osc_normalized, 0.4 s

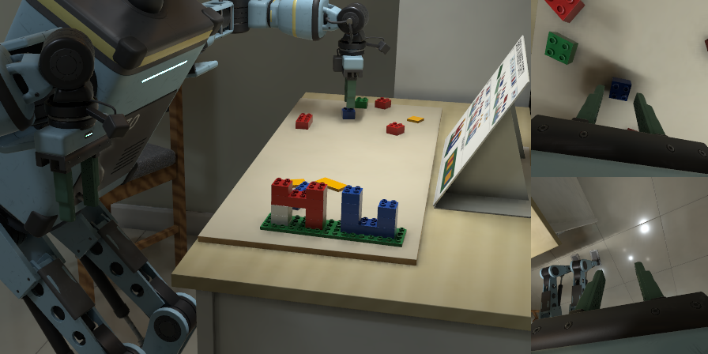R 293 -455 971, -1 0 -100, 0 -100 0, 46. L 341 645 837, 0 0 -100, 39 -92 0, 46. Base. Camera 956 -1356 1436, -36 86 -36, 92 39 0

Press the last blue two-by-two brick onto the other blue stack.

[0.000, 0.000, 0.000, 0.000, 0.000, 0.000, 0.16, 0.001, -0.009, -0.155, -0.005, 0.013, 0.022, 0.16, 0.000, 0.000, 0.000]
